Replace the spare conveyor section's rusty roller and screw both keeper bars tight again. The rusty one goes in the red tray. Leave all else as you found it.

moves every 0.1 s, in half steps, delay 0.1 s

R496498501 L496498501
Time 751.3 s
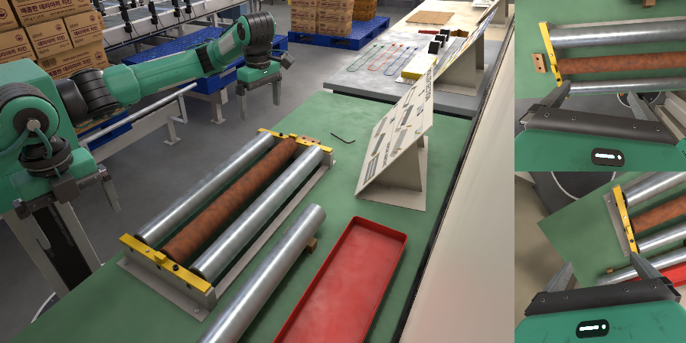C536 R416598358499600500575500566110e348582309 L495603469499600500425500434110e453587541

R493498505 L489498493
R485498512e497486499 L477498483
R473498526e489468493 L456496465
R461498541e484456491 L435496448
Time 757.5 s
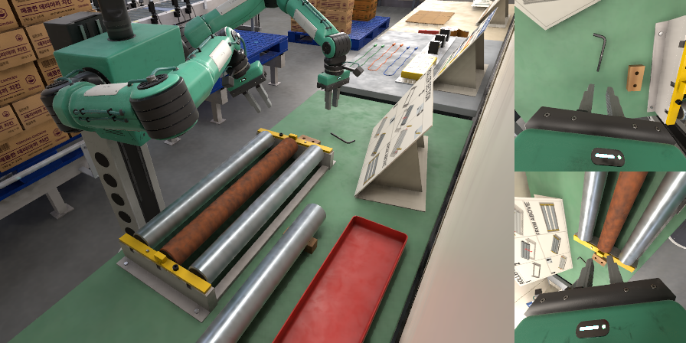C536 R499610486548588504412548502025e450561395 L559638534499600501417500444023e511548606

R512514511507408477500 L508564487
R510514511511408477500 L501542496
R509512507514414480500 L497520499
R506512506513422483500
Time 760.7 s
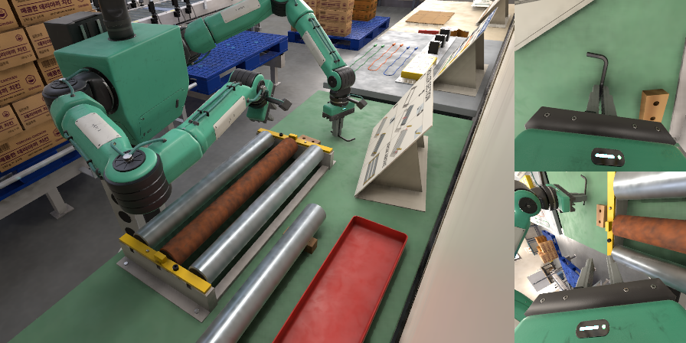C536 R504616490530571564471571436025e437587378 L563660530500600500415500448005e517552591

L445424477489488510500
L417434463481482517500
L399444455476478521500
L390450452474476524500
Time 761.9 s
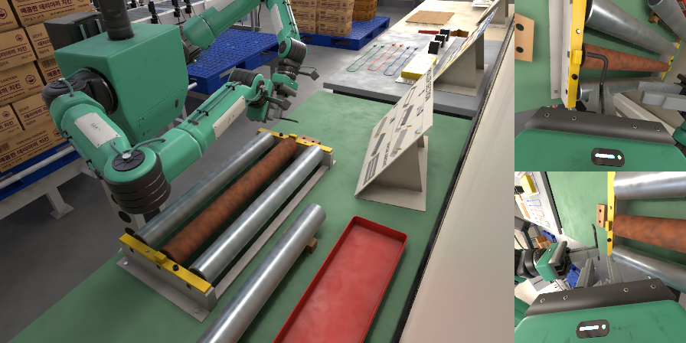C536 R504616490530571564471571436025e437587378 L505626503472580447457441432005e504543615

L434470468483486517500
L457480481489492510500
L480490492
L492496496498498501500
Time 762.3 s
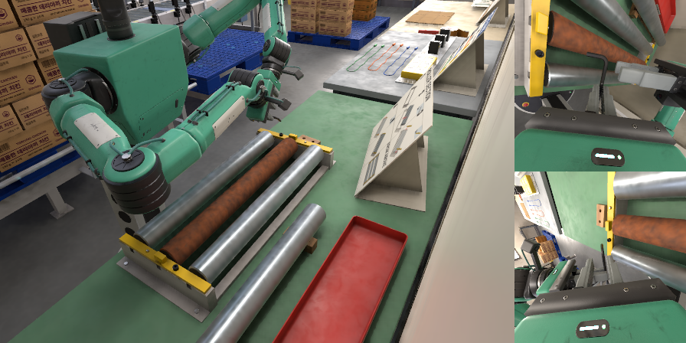C536 R504616490530571564471571436025e437587378 L493620498470571437470430435005e503543617

hold
hold
R499508503501500502500
R503518508
R505528515501502502500e512508511
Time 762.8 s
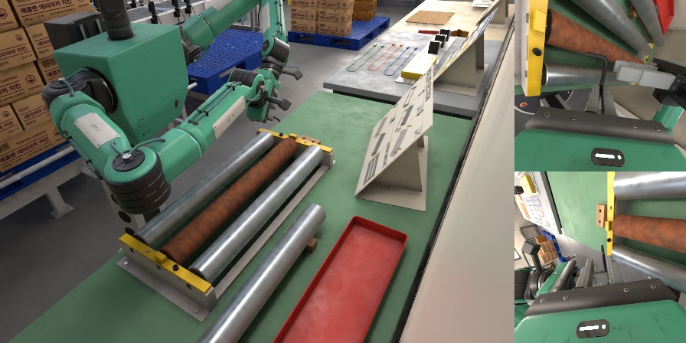C536 R504616490530571564470571436025e437588378 L493620497470571436470430435005e503543617

R507530519
R506524517
R503516514
R501508508
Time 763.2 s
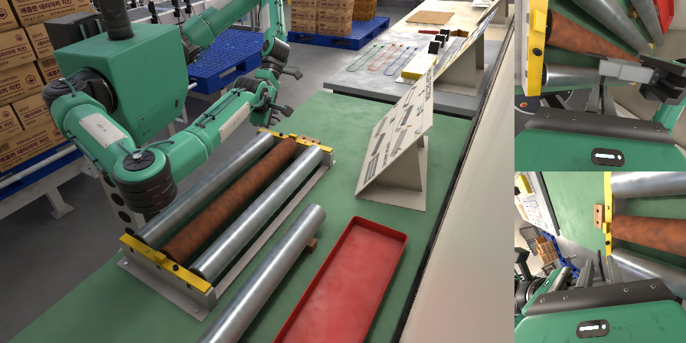C536 R506622493529571564469571436025e440590380 L493620497470571436470430435005e503543617

hold
hold
R497498499500502500474
hold
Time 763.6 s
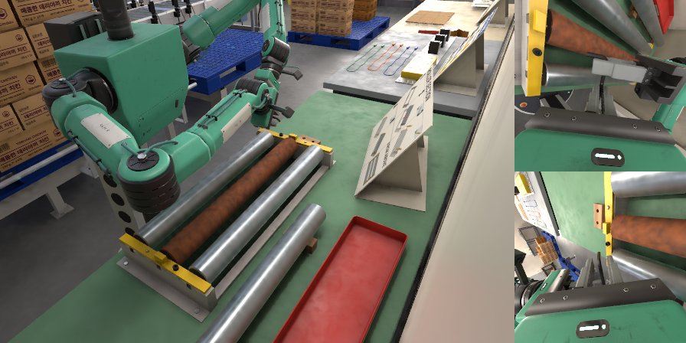C536 R506624494529571564469571436025e441590381 L493620497470571436470430435005e503543617

R497498499500500500500
hold
hold
L498498501500500500500
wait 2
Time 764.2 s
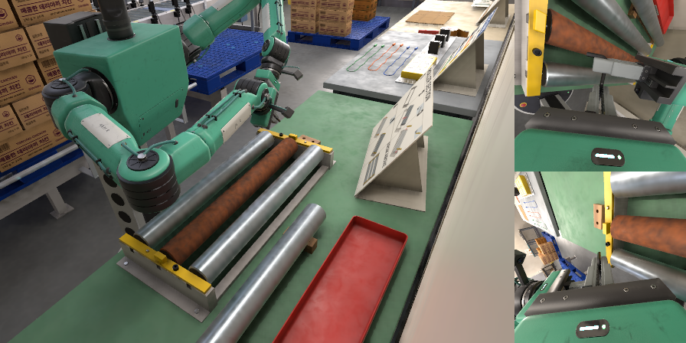C536 R506624494530571564469571436005e441590381 L493620497470571436470430435005e503543617

L496498499500500500518
hold
hold
hold
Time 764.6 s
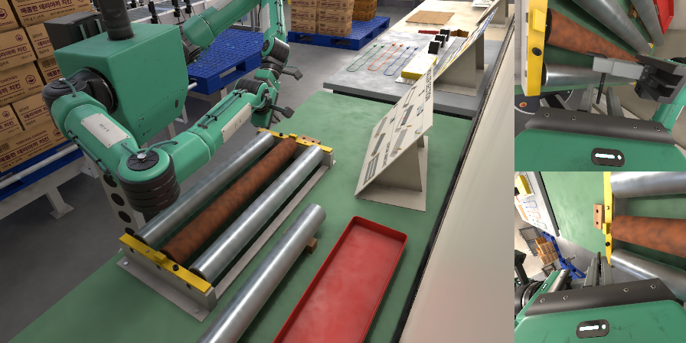C536 R506624494530571564469570436005e441590381 L493620497470571436470430436023e503543617

R493498492 L501492504
R486498477 L505484513
R475498454499504503500 L510470528
R461500425496510508500 L518458545
R451500401491520512500e423478444 L526458563
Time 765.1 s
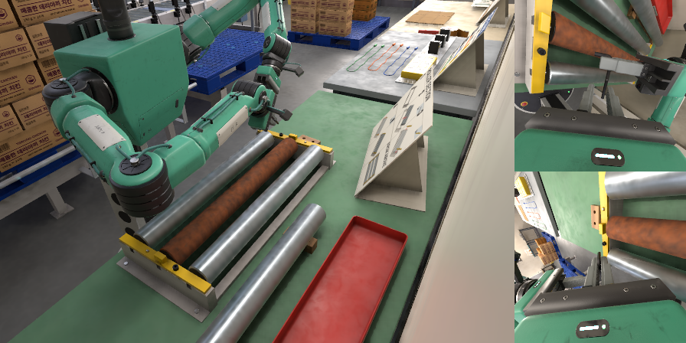C536 R504624489530571563468570437005e436590378 L494617500470571436470430436023e501544622

R442500389489528517500e412468442 L535472581
R441500385486532522500e410468449 L542488596e446554582
R440502383487534524500e408472454 L547500604
R441500381485536524500 L547504604
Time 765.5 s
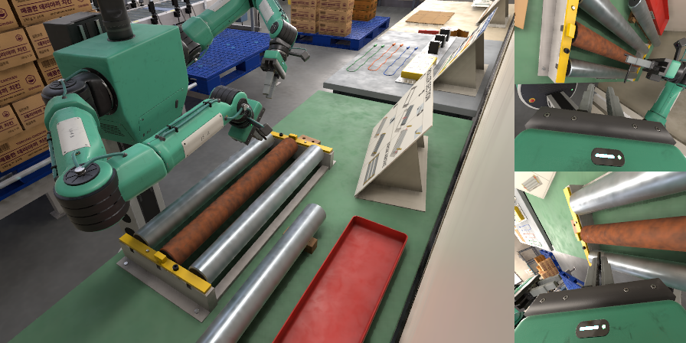C536 R493624467532579553449561440005e418585366 L501611517470571436470429436023e490553639

R439502379484534522500 L543506599
R437500380486534522500 L537504580
R437500380487536524500e405482478 L525504555
R439500379485536524500e412478484 L512502530
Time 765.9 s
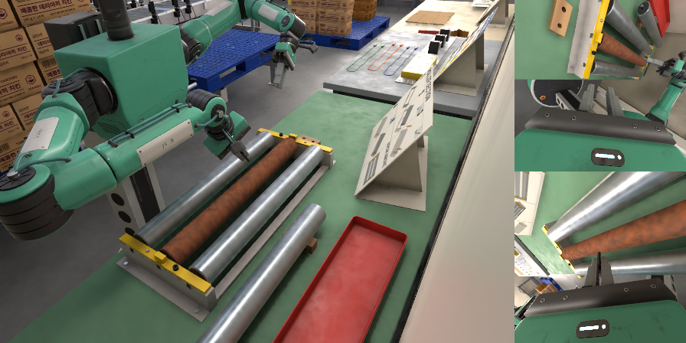C536 R480624443530588537426546451005e397581358 L511612537470570435470429436023e479568652

R439500379485534524500
R437498380486534522500
R435498381486536522500
R434498379485536524500
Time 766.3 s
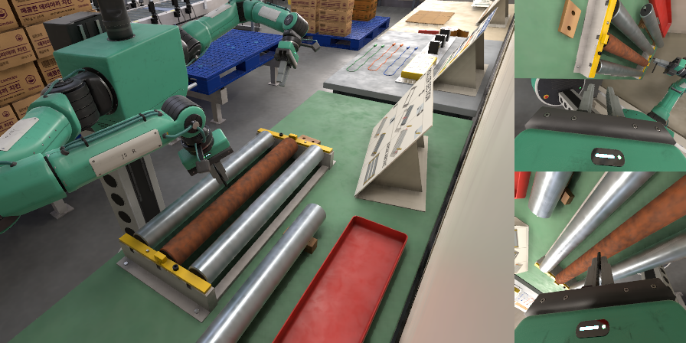C536 R468624418523595522410529468005e378578355 L512613540470571436470429436023e477570653

R437498380485534524500
R438498382486534522500e436498505
R436498383486536522500e443496507
R442514395486532520500
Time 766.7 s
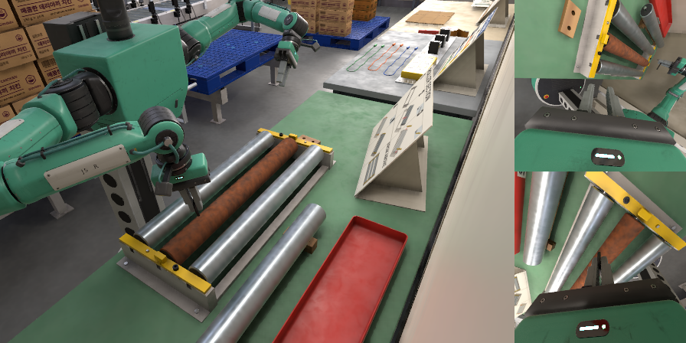C536 R454624393511599509401512490005e362579355 L512613540470571436470430436023e477570653

R455542420489524517500
R472556450493514511500
R488550477
R496532495498502501500
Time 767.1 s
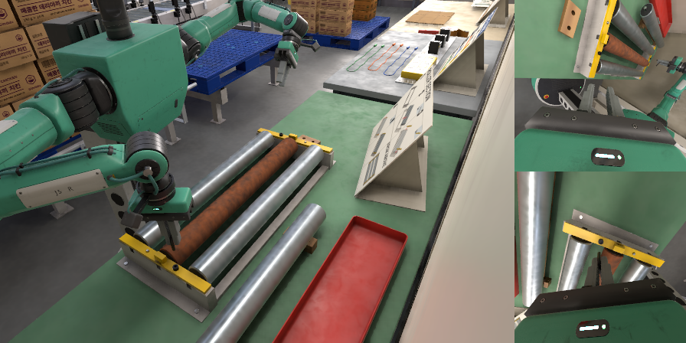C536 R445632376500600501400500508005e354580357 L512613540470571436470430436023e477570653

R499514503
hold
hold
hold
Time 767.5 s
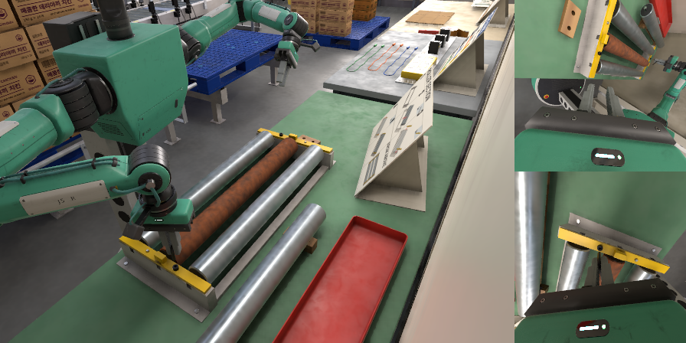C536 R445636375500600500400500508005e354581357 L512613540470571436470430436023e477570653

hold
hold
R501498502
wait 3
R492512496499500498500
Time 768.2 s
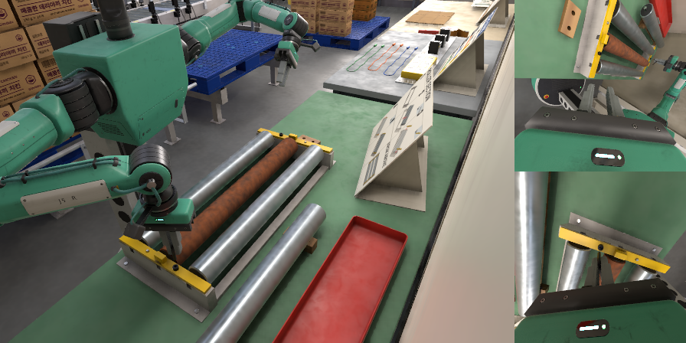C536 R445636375500600500400500508005e354581357 L512613540470571436470430436023e477570653

R489526493
R492526496
R496514501
R499506504
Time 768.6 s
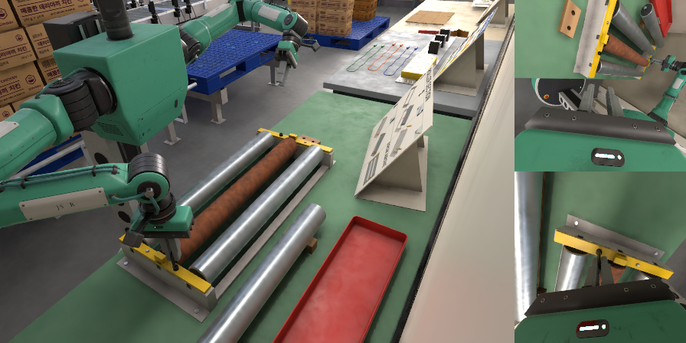C536 R444640374500600500400500508005e353582357 L512613540470571436470430436023e477570653

R499506504
R499506503
R499504503
R499506503
